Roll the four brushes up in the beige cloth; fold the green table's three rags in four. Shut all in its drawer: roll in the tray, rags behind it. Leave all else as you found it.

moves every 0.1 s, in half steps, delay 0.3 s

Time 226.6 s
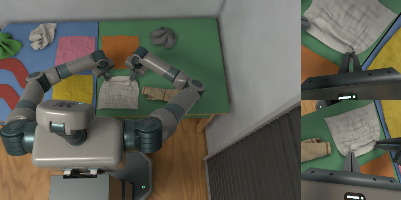C570 R469870417477597491415485551002e551801369 L430883422502600498425500433008e356805380

L501504494498500500505
hold
L499504494498500498497
hold
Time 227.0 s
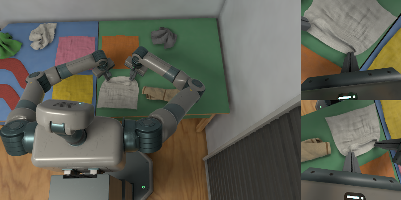C570 R469870417477597491415485551002e551801369 L431883422502600498425500433004e356805380

L499504494
L499504494500500500500
hold
hold
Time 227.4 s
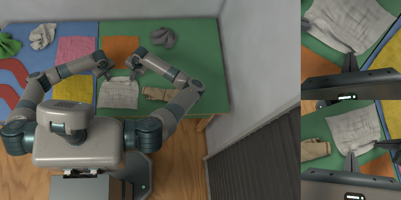C570 R469870417477597491415485551002e551801369 L431883421502600498425500434002e356805380

hold
hold
L497488494504506500500
R500496500500498500500 L495470494508510499500
R500496500502498500500 L491456493514516498500
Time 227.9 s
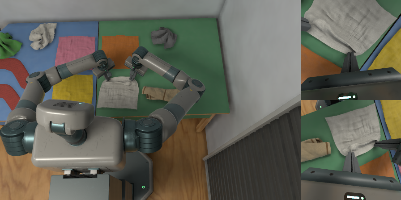C570 R469870417477597491415485551002e551801369 L431883421502600498425500434002e356805380

R500494500504496500500 L491448493516518498500
R500494498 L491450491516518498500
R500492498506496499500 L493452491516518498500
R500492498506496501500 L493458491518520500500
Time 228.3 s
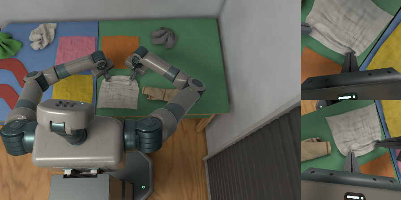C570 R469870417477597492415484550002e551800369 L430876420503600505420506441002e352803380

R500492498508494501500 L493462489518522500500
R500490496510492501500 L492466487520522500500
R499486492514490500500 L492468485520522500500
R498480486518486500500 L494470481520524498500
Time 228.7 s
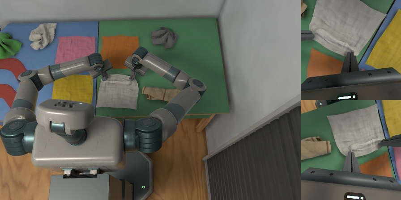C570 R470869417477597494414483548002e552800368 L429870419504599514414511450002e346801380

R500478480522484499500 L493470477522526498500
R501474474526480499500 L495470472522526498500
R502472468530478499500 L494472468524528499500
R500472464534474500500 L496474466524528499500
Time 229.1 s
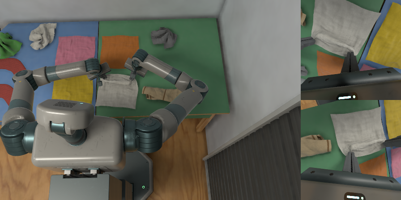C570 R470866415477597504410478538002e555799366 L428864416508596526408517465002e340799379

R502472462536472500500 L496476464526528499500
R502474462538472500500 L496480464526528499500
R500476462538472500500 L496482464526528499500
R500482462536472500500 L494488466524528499500
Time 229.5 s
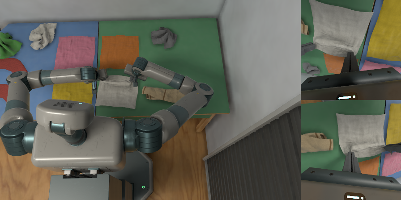C570 R470862410477596517406473522002e562798361 L427861412513592536404521481002e334799376

R500486466534474502500 L496490466524528497500
R500492468532474500500 L494496468524528497500
R501496470532476500500 L496498468524528497500
R499500470532478500500 L497502470524528499500
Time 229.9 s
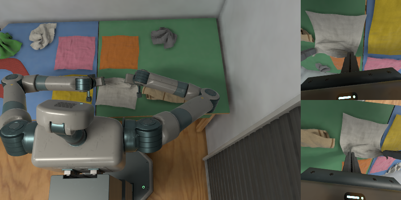C570 R470859404473590533404471501002e568798353 L427859406520586547403523500002e328799372

R499504470530478501500 L497504472526528499500
R499506470530478501500 L497506472526528499500
R499506470530478501500 L497508470526528499500
R499510470530478501500 L497510470524528497500
